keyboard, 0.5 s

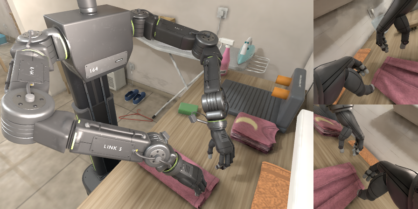R 103 558 322, 8 99 12, 96 -5 -26, 31, tips 13 17 105, 18 61 105, 3 62 106, -10 62 102, -23 64 92. L 197 559 399, -11 99 -10, -39 5 92, 32, tips 13 -18 104, 18 -62 105, 3 -64 105, -10 -62 102, -23 -64 92. Base. Camera 647, 0 62 79, 100 0 0

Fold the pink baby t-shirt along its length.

R> d19 f17 s8 i1 e6 x1 middle 0 -1 0 little 0 -1 0 L> a3 f18 s13 k1 q6 j1 x7 thumb 0 -2 0 index 0 1 0 middle 0 2 0
